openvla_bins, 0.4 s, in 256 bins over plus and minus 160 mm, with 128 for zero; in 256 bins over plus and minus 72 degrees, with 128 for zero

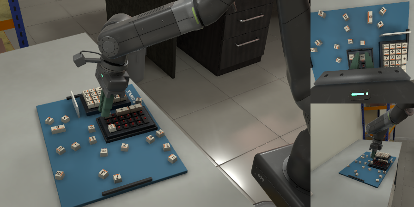R -136 17 995, -23 83 51, -38 -56 74, 15. Base. Camera 685, -1 -80 -60

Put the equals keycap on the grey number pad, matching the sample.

128 137 135 128 128 128 27 128 128 128
